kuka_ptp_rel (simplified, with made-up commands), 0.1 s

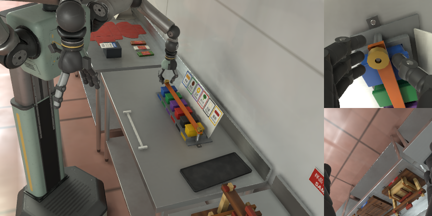R joints -14 147 34 101 -83 55 40, 454 -309 548, 0 0 -100, 0 100 0, 126, tips 0 -75 145, 23 74 147, 0 74 147, -23 74 147. L joints 49 97 -78 95 -61 2 -64, 315 625 98, 0 -1 -100, 89 45 0, 37, tips 0 28 145, 23 -24 146, 0 -26 147, -23 -24 146. Torso joints 816. Base. Camera 1033 -917 1101, -35 74 -58, 86 49 11

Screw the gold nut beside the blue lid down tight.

L: PTP_REL {A1 0.20, A2 0.11, A3 -0.21, A4 -0.05, A5 0.02, A6 0.26, A7 11.59}
L: GRIP(35.3)
